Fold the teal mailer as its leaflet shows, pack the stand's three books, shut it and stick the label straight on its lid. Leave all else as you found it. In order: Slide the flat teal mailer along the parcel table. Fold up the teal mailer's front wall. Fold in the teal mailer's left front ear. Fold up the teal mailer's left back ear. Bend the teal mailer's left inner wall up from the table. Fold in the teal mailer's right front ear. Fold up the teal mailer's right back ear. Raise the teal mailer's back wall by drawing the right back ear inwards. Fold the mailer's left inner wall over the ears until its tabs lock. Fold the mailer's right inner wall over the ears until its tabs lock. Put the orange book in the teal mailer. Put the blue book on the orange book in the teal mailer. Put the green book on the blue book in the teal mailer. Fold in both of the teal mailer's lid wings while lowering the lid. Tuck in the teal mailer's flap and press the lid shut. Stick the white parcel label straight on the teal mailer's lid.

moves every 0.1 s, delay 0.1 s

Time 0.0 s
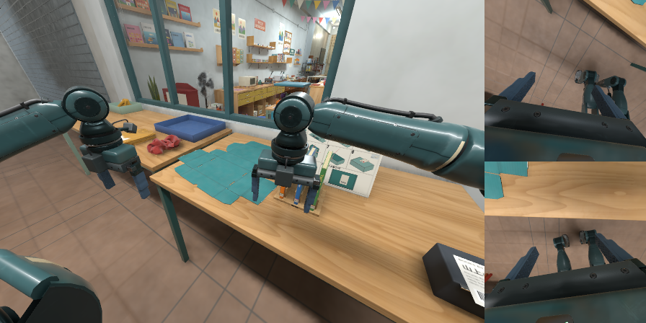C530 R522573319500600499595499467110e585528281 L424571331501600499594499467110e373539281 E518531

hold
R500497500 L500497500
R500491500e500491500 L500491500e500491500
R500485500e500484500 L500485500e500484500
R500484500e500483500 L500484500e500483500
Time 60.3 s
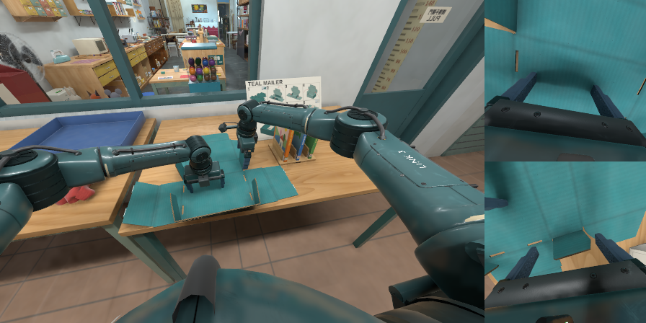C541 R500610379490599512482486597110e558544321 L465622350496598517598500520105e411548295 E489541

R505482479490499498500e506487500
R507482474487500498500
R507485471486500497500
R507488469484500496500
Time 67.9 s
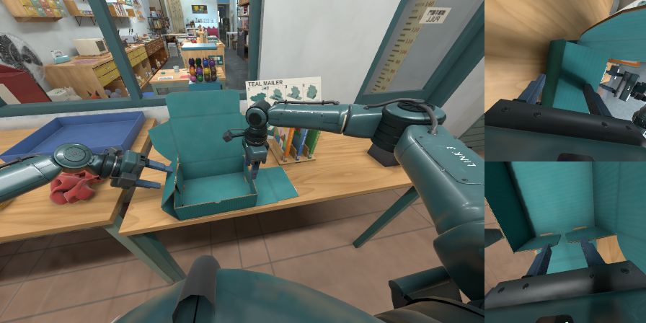C541 R507603352492600500476498597057e577538317 L438598342566567533567427514078e370550256 E489541

L527514508499497517500
L518520506498497524500e517479531
L510525504497497529485e523476536
L502527503497497532500
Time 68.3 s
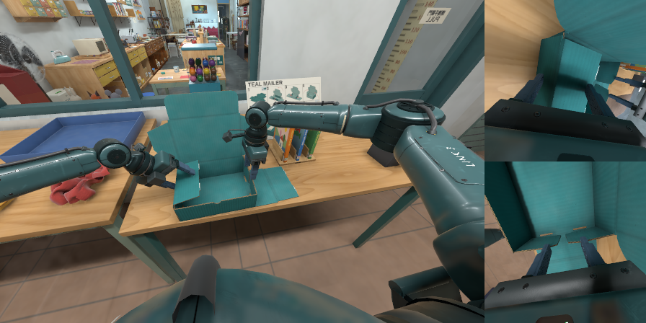C541 R507603352492600500476498597057e577539317 L449604344544583534584449517077e376545268 E489541

L497529501496498533478
L494526501496499534500
L491521500496499533490
L490513500497499528490
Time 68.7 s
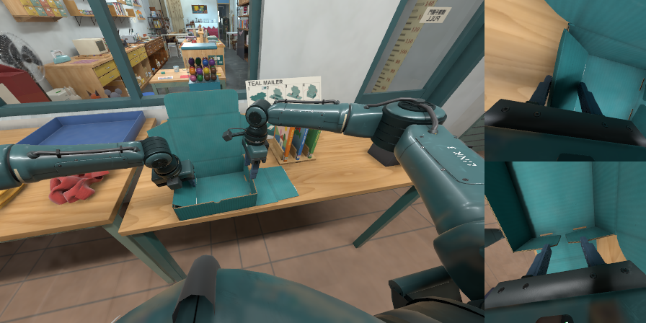C541 R507602352492600500476498597057e577538317 L447612344495595532598498520048e390537284 E489541

L490508500497500521481
R502516502 L493507500498500512500e516496510
L497508500499500504490e505498503
L499509500499500499490
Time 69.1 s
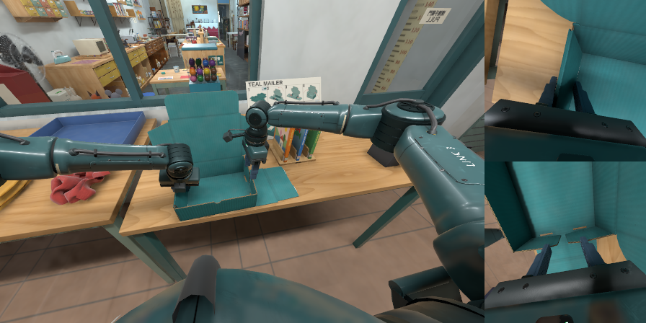C541 R507604352492600500476498597056e577539318 L443615344471591530595523521030e401535291 E489541

L499509500499500497490
L499510500500500495490
L499510500500500494490
L500509500499499497490
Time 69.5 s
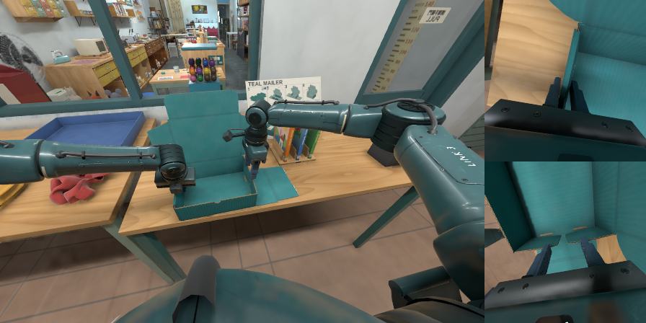C541 R507603352492600500476498597056e577538318 L442615343479592532597515520017e397535289 E489541

L500509500499499500500
hold
hold
L500515500499500503495
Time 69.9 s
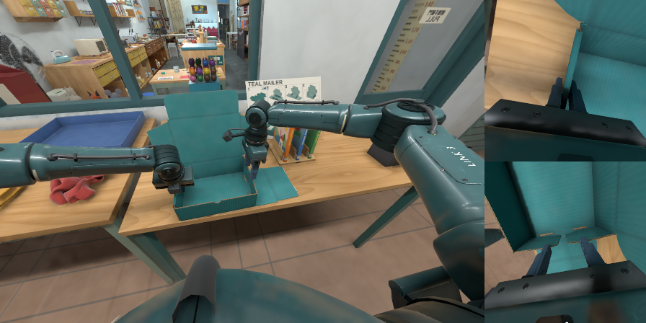C541 R507603352492600500476498597056e577538318 L442615343483593533597511520013e395536287 E489541

L500521500500500503510
L499526500499499504500
L498523502
L498517503
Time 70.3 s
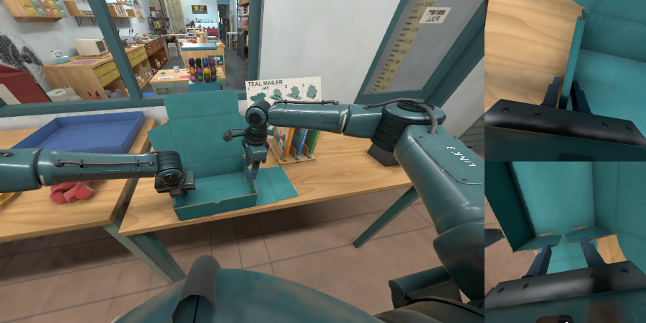C541 R507603352492600500476498597056e576538318 L442619343482593533597512520023e395538288 E489541

L499520503
L499520503
L499518503500499500512
L499506503501499494500
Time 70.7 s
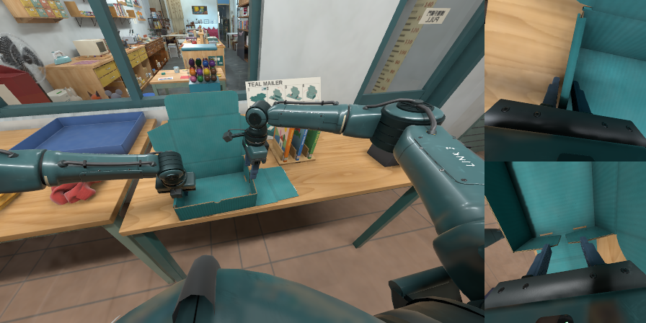C541 R507603353492600500476498597056e576539318 L442620343482593532597512519023e396539288 E489541

Re498505501 L499495503502499489500e483497487
L498494504502499491500
L498497503
hold
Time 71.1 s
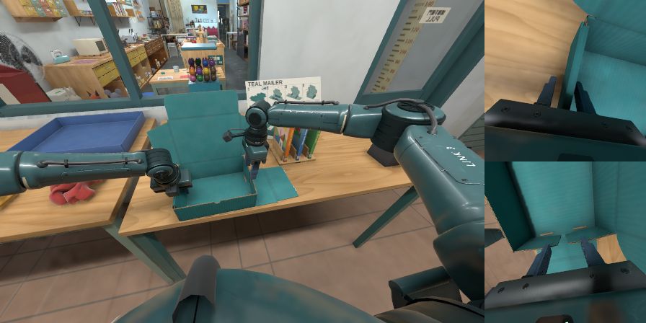C541 R507603352492600500476498597057e577539317 L442618343493594533598500520036e391538284 E489541

hold
hold
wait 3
L499502501
L499503501
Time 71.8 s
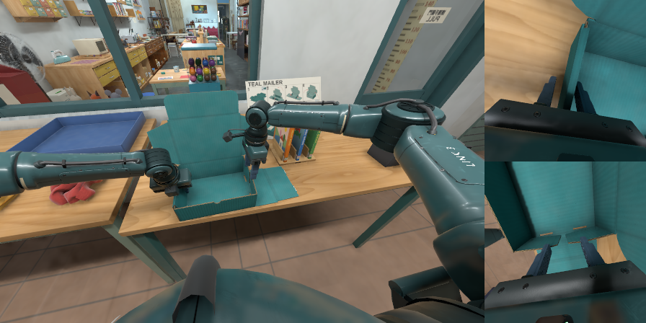C541 R507603352492600500476499597057e576539317 L442617343493594534598500520036e390538284 E489541

hold
hold
hold
L500502502500500504497
L500502502500500508500
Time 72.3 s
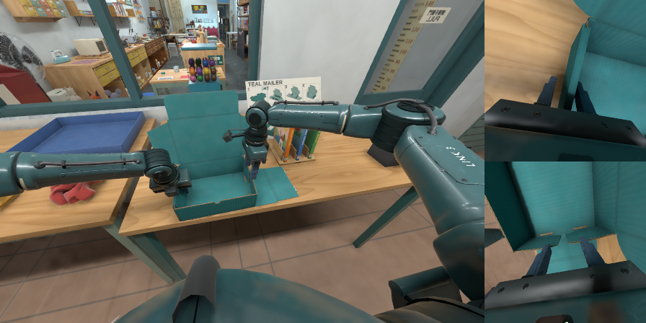C541 R507603352493600500476498597057e576539317 L442618343493594534598500520036e390538284 E489541

L500502502499500509497
L499502502498500507500
L499502502499500504497
L499503502
